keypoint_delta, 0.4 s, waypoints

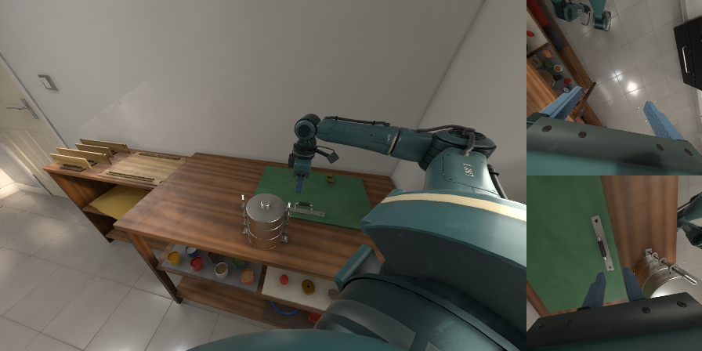R 125 386 473, 0 100 -1, -24 0 -97, 32. L -464 214 5, 0 100 0, -79 0 -62, 110. Base. Head -38 36. Camera 548, 0 59 81, 100 0 0

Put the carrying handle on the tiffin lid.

R537579524502500500502500499 L500500500 B500500500
